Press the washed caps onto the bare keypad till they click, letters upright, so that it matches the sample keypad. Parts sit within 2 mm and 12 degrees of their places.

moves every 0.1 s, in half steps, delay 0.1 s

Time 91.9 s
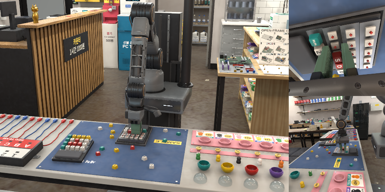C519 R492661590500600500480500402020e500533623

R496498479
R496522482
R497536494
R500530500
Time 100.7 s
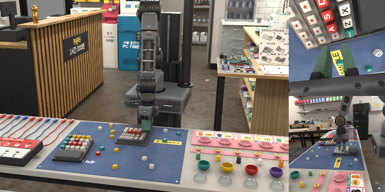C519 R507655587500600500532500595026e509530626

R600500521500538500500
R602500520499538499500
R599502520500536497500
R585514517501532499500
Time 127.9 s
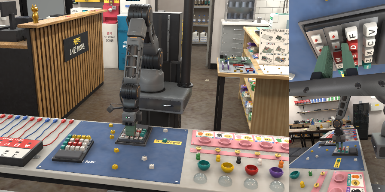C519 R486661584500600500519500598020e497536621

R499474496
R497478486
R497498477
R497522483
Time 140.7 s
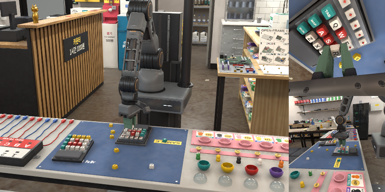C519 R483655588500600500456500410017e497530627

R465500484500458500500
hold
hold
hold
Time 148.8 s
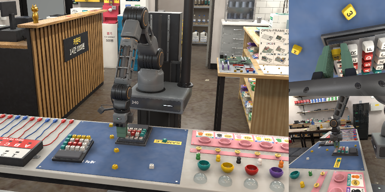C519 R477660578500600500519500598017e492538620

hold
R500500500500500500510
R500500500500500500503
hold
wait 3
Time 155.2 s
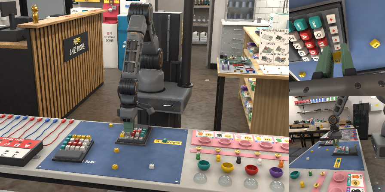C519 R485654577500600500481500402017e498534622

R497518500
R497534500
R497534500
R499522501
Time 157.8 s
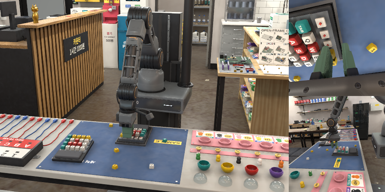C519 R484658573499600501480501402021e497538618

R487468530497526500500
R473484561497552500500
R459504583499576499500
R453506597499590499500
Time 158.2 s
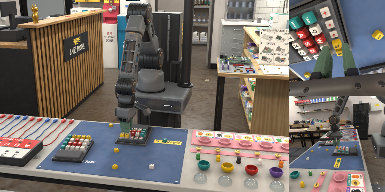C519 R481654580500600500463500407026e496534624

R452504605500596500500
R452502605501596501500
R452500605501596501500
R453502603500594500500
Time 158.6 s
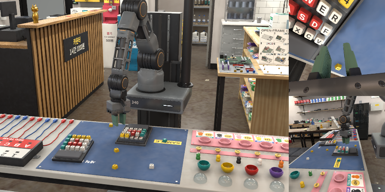C519 R471655601500600500413500450026e490529633

R459514589500582500500
R467524569500562500500
R482520538501534501500
hold
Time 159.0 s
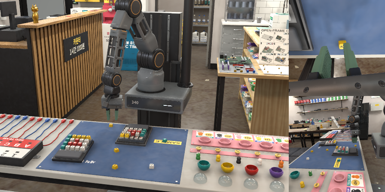C519 R463658619500600499400500506026e482528640

hold
R499500499500500500500
hold
R500500500
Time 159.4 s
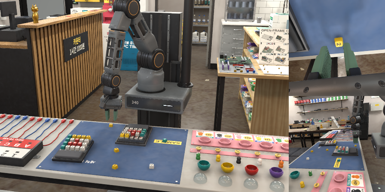C519 R462659621500600500401500512026e481528640

R501504499
R496526493500502500500
R492546486500504500500
R493544487501504499500
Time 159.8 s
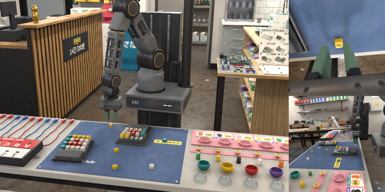C519 R462661620500600500401500512026e480530638

R497528494
R500516500
R500512500499500501488
hold
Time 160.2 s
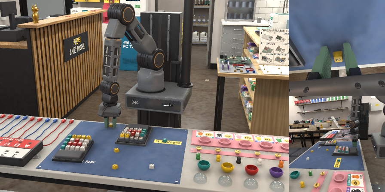C519 R461668619500600500401500514026e475535633

R500504500500500500500
hold
hold
R499504501
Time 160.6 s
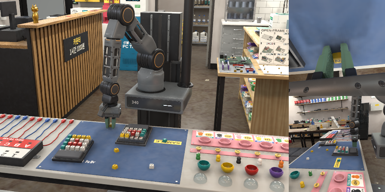C519 R461668619500600500401500514017e475536633

R499498501500500500496
R499468501
R503436497500496500500
R518432473500472500500
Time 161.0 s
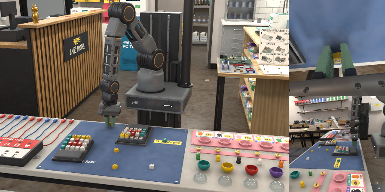C519 R461664619500600500401500514017e476534634

R537452446500446500500
R553476422500422500500
R561492411500408500500
R565500404500402500500
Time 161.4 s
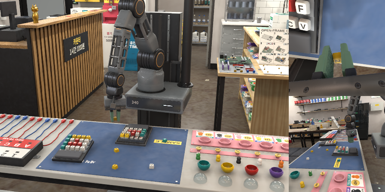C519 R469655607500600500404500472017e487528637

R567502403500402500500
R567500405499402499500
R565498407500404497500
R555496420499416499500
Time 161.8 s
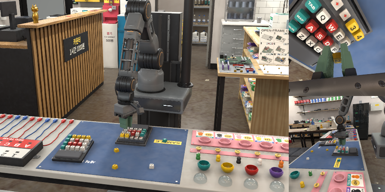C519 R482655587499600500445500417017e495531628

R543496435499434499500
R524498465499462499500
hold
R500500500
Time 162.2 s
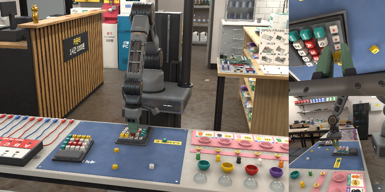C519 R490654576500600500481500402017e500534622

hold
R500504500
R499518499
R497534500
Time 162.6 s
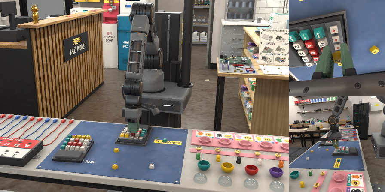C519 R490655576500600500481500402017e500534622

R497532500
R500522500
hold
hold
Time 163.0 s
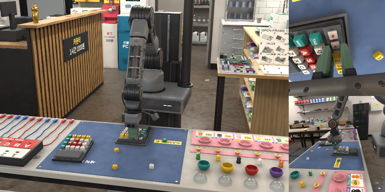C519 R490660576500600500481500402017e499537618

hold
R500500500500500500510
R500500500500500500503
hold
hold
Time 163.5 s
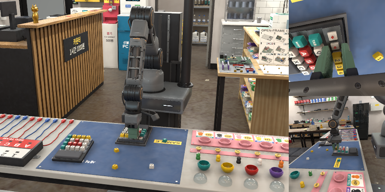C519 R489660575500600499481499402024e499538618

hold
hold
hold
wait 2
R500484500
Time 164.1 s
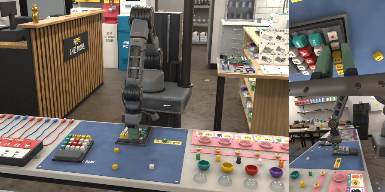C519 R490660576500600500481500402020e499538618

R497472497
R496478487
R494498477
R497522483
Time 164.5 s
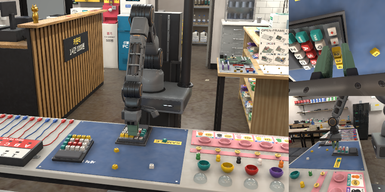C519 R489657575500600500481500402020e500536620

R500534494
R500530500
hold
R501528499500500500500
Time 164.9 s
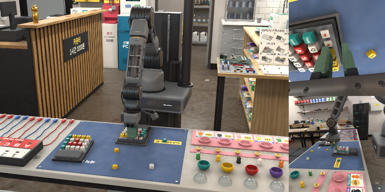C519 R489658573500600500481500402021e499538618

hold
hold
R501496499
R497470497497496497505
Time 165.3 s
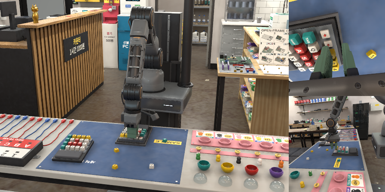C519 R489658573499600501481501402021e499538617

R482470482496472499500
R463490466497446500500
R445506448500424500500
R438506440500414500500
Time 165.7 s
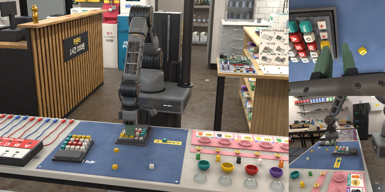C519 R485655569500600500500500400025e498537619

R442514448500420500500
R455526457500436500500
R476522476500464500500
hold
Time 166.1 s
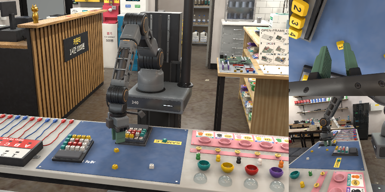C519 R473658558500600501552501415026e492546612

R500500500499498501500
hold
R500504500
R507524501
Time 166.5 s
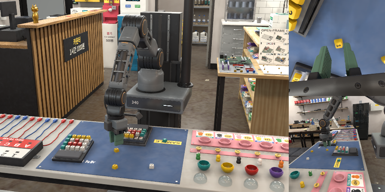C519 R472659557500600500557500418026e491547612

R511546503
R510546501
R504530501
R500516500
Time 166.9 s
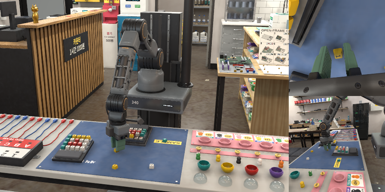C519 R474666558500600500557501418026e491551609

R500510500500500500488
R500506500
hold
hold
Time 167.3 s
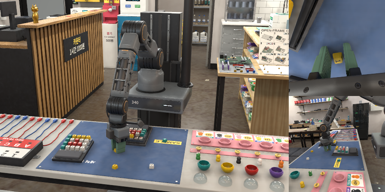C519 R474668558500600500557500418024e491552608

R500500500
R500470500
R503438503500504500496
R524430521499528501500
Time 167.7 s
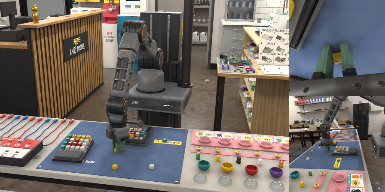C519 R474666558500600501557501418017e491551609

R548450543500554500500
R569474558500576500500
R578490567501586499500
R572496561500578497500
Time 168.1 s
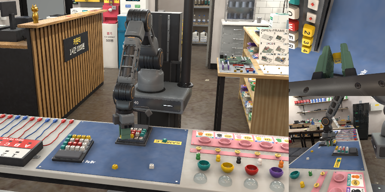C519 R483655565499600500526500403017e497539617

R556494548500562497500
R532496527500536500500
R511498509500514500500
hold
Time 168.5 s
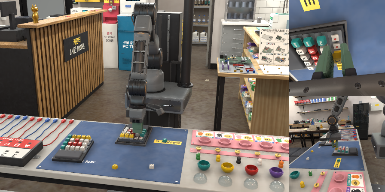C519 R495654575500600500482500402017e503534622

hold
R500520500
R500536500
R499536499
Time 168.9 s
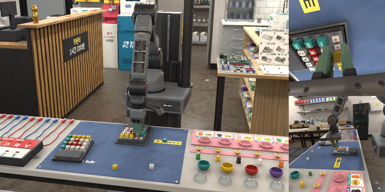C519 R495655575500600500481500402017e503534621

R499520499500500500500
R499508501
hold
R500500500
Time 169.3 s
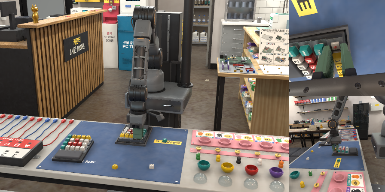C519 R495660575500600500481500402017e502538617

hold
R500500500500500500510
R500500500500500500503
hold
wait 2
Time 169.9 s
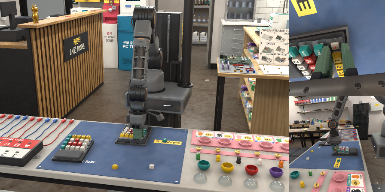C519 R495661575500600500481500402020e502538617

hold
hold
R500484500
R500470497
R497478486
